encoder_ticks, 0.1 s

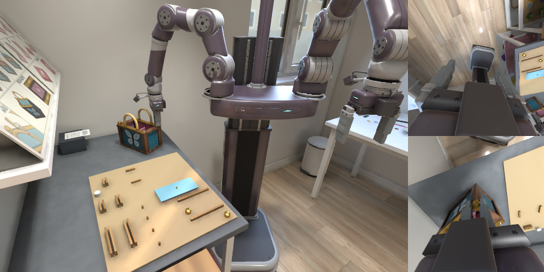R joints 117 17 54 91 0 18 131, -88 -479 140, 0 0 -100, 93 37 0, 20. L joints -4 16 13 106 0 45 4, 426 164 325, 0 0 -100, 0 -100 0, 94. Torso joints 818. Base. Camera 923 -259 578, -89 2 -45, 1 100 1
3380,2246,2663,3078,2045,2255,3544,20,2005,2227,2201,3252,2048,2560,2091,94,818,0,0,2048

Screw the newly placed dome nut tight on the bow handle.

3381,2249,2662,3078,2046,2253,3760,17,2005,2227,2200,3253,2048,2561,2091,94,817,0,0,2048
